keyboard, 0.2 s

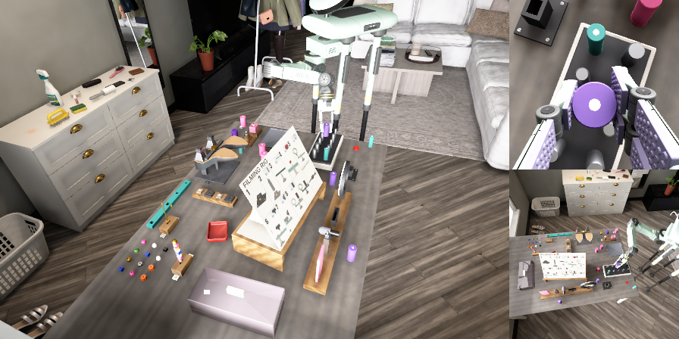R 316 889 1433, -3 87 -49, -100 0 6, 30. Base. Camera 1063, -4 62 78, 100 6 0

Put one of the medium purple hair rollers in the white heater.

> x10 B -7 7 0.3
